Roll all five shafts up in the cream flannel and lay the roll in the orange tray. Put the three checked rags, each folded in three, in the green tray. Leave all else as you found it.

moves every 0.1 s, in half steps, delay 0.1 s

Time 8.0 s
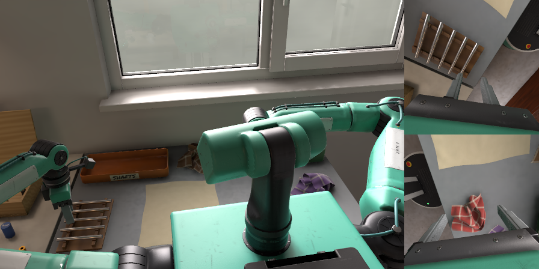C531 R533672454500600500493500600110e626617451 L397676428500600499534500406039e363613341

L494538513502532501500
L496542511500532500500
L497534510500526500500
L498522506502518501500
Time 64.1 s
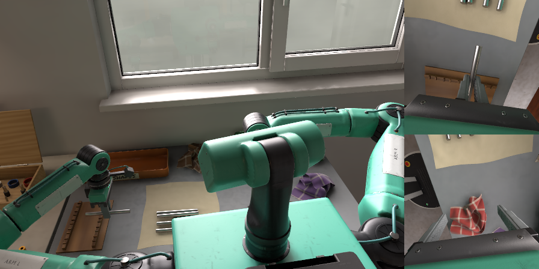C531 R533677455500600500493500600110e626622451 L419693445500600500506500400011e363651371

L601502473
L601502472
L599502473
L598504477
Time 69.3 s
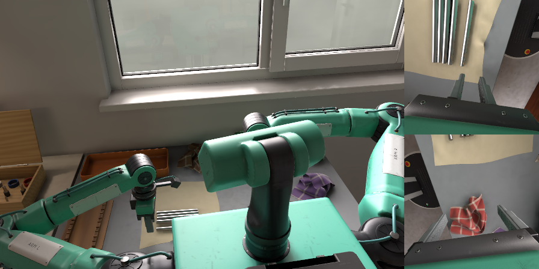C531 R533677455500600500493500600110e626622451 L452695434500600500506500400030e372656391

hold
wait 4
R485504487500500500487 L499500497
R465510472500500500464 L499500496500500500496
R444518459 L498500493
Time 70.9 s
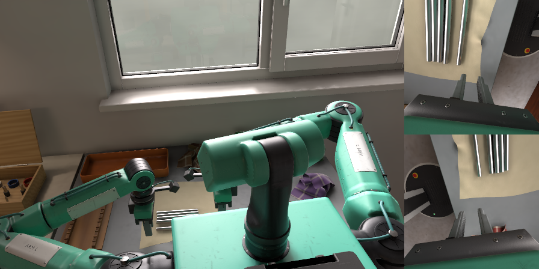C531 R505688436500600500494500600028e594624461 L451697432500600500505500400024e370656389

R473528485500502500496 L500510494
R478530491 L500512494
R482530492 L499514496
R483530493 L499516496
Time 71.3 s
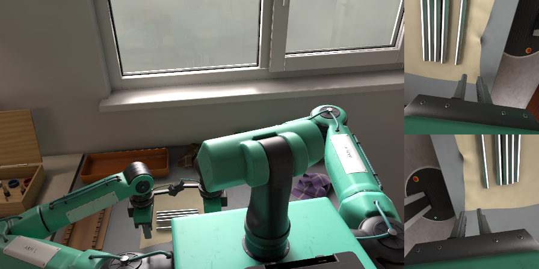C531 R499695433500600500495500600024e586627462 L450700431500600501505501400021e370657387

R485530495 L499516496
R487532496e483514501 L499518496
R491534495 L499520496
R497526497 L501516498
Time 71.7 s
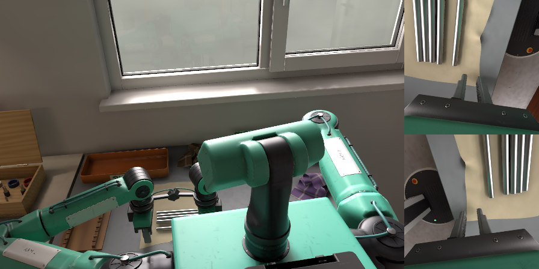C531 R495702433500600500495500600024e581631462 L449704430500600500505500400021e369659385

R501518498 L501510498
R501508498 L501506498
hold
R503498499500500500497
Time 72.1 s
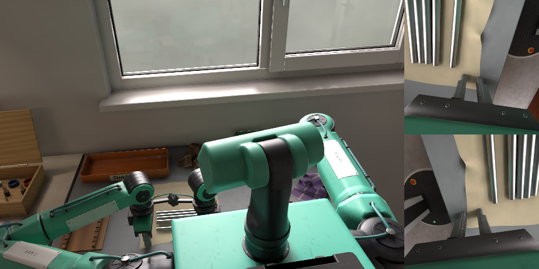C531 R494707432500600500495500600024e580634463 L449707430500600501505501400021e369660385

R503498499500500500496
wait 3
R503500499
L503500499
R503502499500500500503 L503502499
hold
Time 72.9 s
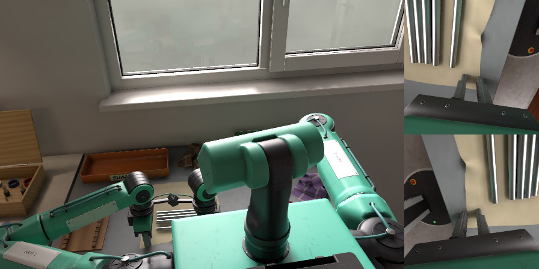C531 R494707432500600500495500600020e580634463 L449707430500600501505501400021e369660384

L503502499
hold
R502502501500500500490 L502502501500500500491
R501502504500500500490 L501502503
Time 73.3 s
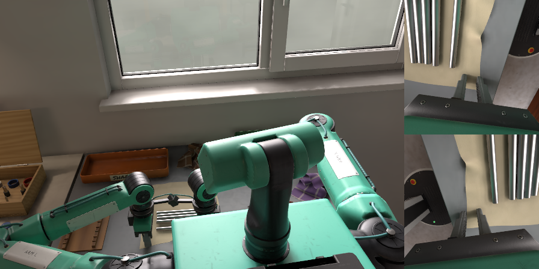C531 R494707432500600500495500600022e579634463 L449707430500600501505501400021e369660385

R500502506500500500494 L501500504500500500496
R502502507 L502500507
R502502507500500500495 L502500507500500500495
R502500507 L502502507
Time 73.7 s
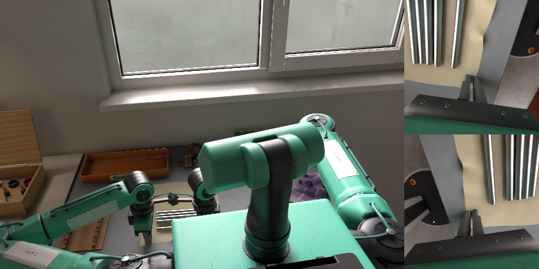C531 R494707433500600500495500600006e580634463 L449707431500600500505500400007e369660385

R501502504 L500500506
hold
hold
R503500499 L503502499
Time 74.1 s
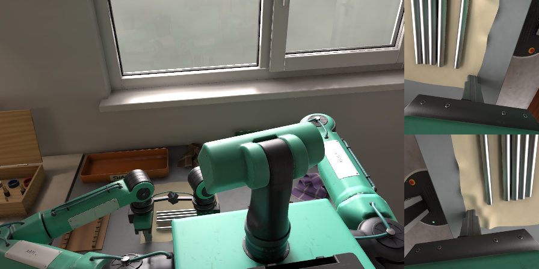C531 R494707435500600500495500600000e580634463 L449707432500600500505500400000e370661386

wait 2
R502494501 L503494499
R502488501 L504486501
R502482501 L504482501
R502482501 L504480499
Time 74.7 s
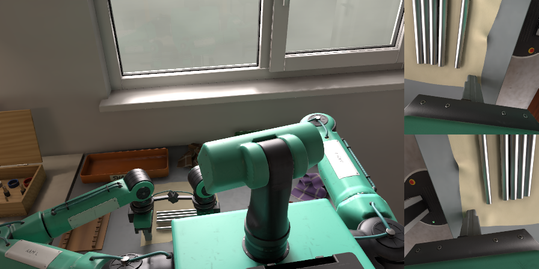C531 R494706435500600500495500600000e580633463 L449706432500600500505500400000e370660386

hold
R503496499 L502494501
hold
hold
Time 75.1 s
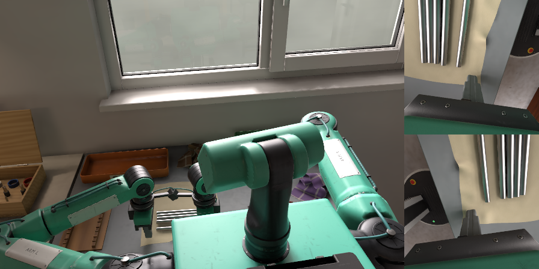C531 R494704435500600500495500600000e581632463 L449704433500600500505500400000e370659387

R502500501500500500517 L501498498500500500517
R501500503500500500540 L500500500500500500540
R501502504500500500540 L499502502500500500540
R501504504500500500521 L499504504500500500525
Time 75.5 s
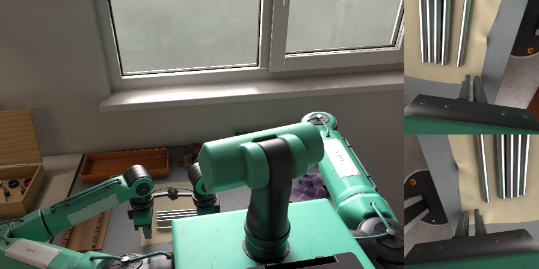C531 R494704436500600500495500600023e581632463 L449704433500600500505500400019e370659387

R501506503 L499504502
R502506501 L500506500
R501508498 L501508498
R501510498 L501510498
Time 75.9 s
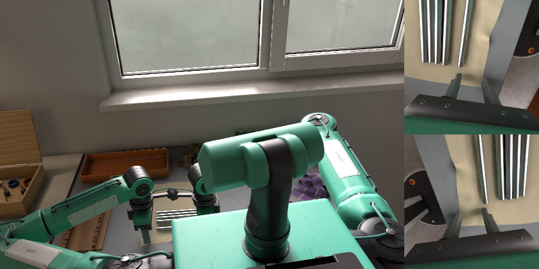C531 R494705436501600500495500600044e581633463 L449705434500600500505500400044e370660386

R503510499 L503510499
R503506499 L503508499
R503504499 L503504499
hold
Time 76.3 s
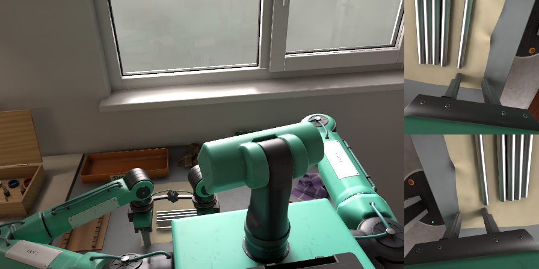C531 R494707436500600500495500600044e581634463 L449707434500600500505500400044e370661386

hold
R502504501500500500490 L502504501502500501490
R501504503500500500490 L501504503502500501490
R501504503500500500490 L501504504500498500490
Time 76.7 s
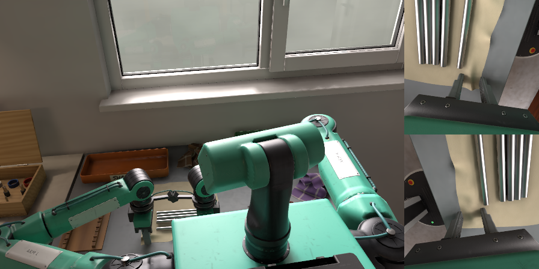C531 R494707437500600501495499600034e581634463 L449707434500600500505500400034e370661386

R501504504500500500490 L501504504500498500490
R503504505500500500490 L501504504502500501490
R503504503500500500490 L501504504502500501490
R501504503500500500490 L501504504500500500490
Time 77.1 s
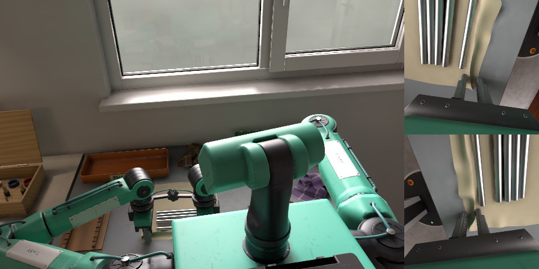C531 R494707438500600501495499600015e581635463 L448707435500600500505500400015e370661387

R501504503500500500493 L501504504500500500493
R501504503500500500495 L501504504500500500494
R503504503
hold
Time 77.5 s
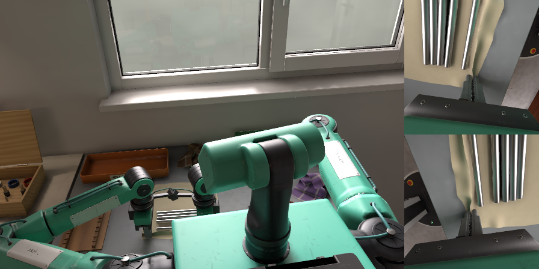C531 R494707439500600501495500600002e581635463 L448707436500600500505500400003e370661387

R502504501 L500504500
hold
hold
hold
R503500499 L500498500
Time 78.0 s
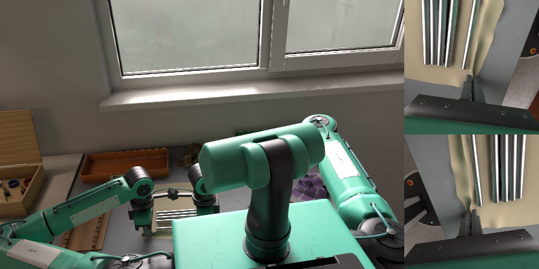C531 R494707439500600500495500600002e581635463 L448707436500600500505500400003e370661387

R504494501e502492501 L499492502
R504486501e506486500 L499486504
R504480501497500501500 L501480504
R503480503 L501478504
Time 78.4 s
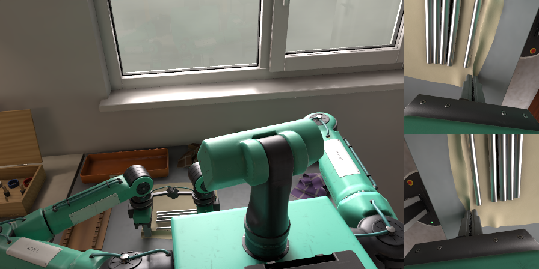C531 R494706439500600500495500600002e582633463 L448706437500600500505500400002e370660387

R502478507496500499500 L501478509498500499500
R501482509494500498500 L501484511494500500500
R500486515492500499500 L500486513490500499500
R501486517488500498500 L501486515488500498500
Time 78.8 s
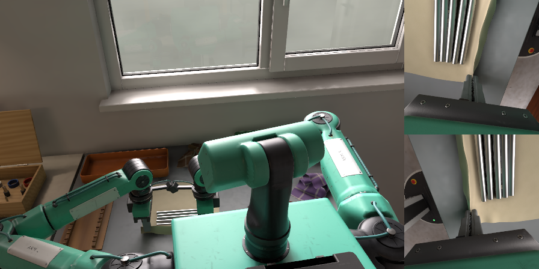C531 R494702441501600497495503600002e583632463 L448702439500600498505498400002e371659389

R501488515486500498500 L501486515488500498500
R500490515486500498500 L501488515488500498500
R499492516488500498500 L501490515486500498500
R499494516487500500500 L501492515485500500500
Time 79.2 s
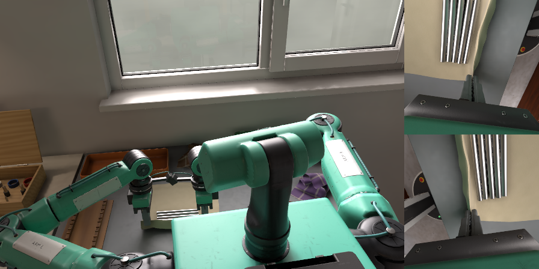C531 R494699445502599487495513599002e584634463 L448700442502599489505488401002e373659394

R501494515485500500500 L503494516486500498500e515494526
R503496518486500498500 L501496517486500498500e514490523
R501496517486500498500 L501494517486500498500e512486523
R500496515484500497500 L501496515486500498500e515486526
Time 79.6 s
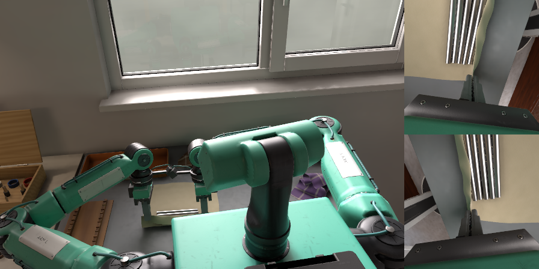C531 R494698449503597477495523597002e584636463 L447699446504597477505477403002e376657399

R500496515484500499500 L499496516484500499500e515488526
R499496516484500499500 L499496516484500499500e517490526
R501498517484500497500 L501496515486500498500e519490527
R501500515484500497500 L501500515484500497500e519490527
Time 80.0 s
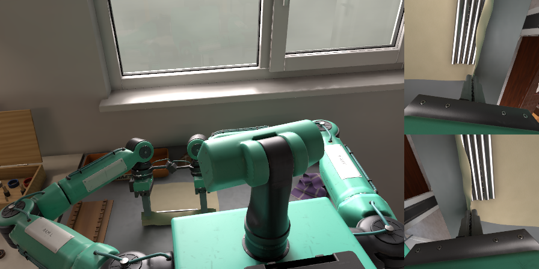C531 R493698453504594465496535593002e583640463 L447698450505594466505466406002e379654404

R500502515484500497500 L500502515484500497500e517492524
R501504515484500497500 L501502515484500499500e521494528
R501506515486500498500 L502504513484500499500e519492525
R501506511488500498500 L503504511488500498500e518492523
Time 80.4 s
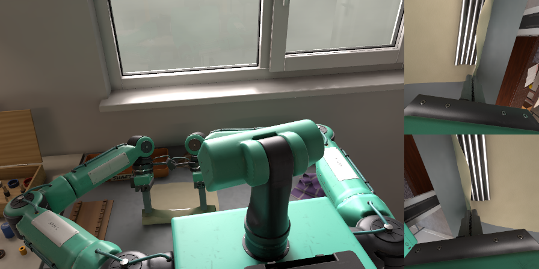C531 R493699456507588453496547588002e580643463 L447699454507589454504454411002e383652409

R500502506492500499500 L501502509492500499500e513490517
R501500503496500501500
hold
L501498498500500500500
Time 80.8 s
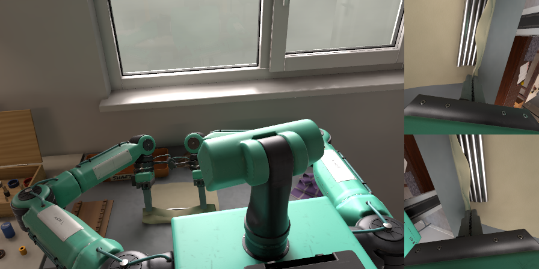C531 R493700458507585447497553585002e579646463 L447700456507585448503448415002e385650412

hold
hold
hold
hold
